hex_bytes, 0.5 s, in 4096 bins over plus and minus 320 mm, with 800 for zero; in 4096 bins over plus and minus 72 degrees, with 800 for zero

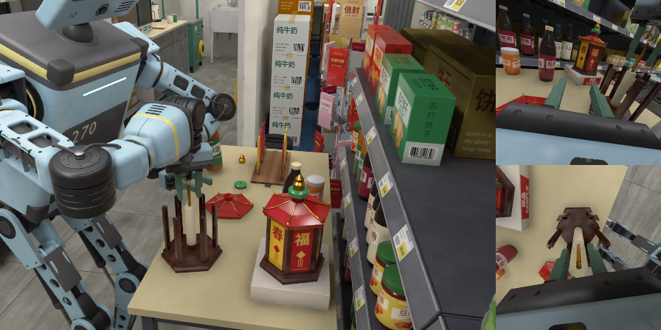R -134 514 875, -1 100 0, -94 -1 -33, 34. L -121 581 1039, 80 1 -60, -60 0 -80, 46. Base. Camera 701, 1 44 90, 100 -2 0

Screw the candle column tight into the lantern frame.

8007FE82C7FC801185B0A80080080080080080095C800800800
